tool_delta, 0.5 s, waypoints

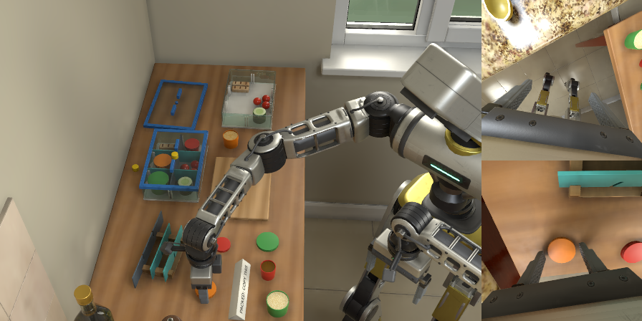R -112 1285 812, 1 100 0, 2 0 100, 66. L 312 1134 723, 0 100 0, -72 0 70, 110. Base. Camera 1305, -1 72 69, 100 2 0

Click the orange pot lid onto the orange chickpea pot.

R499500505 L500500500 B500500500
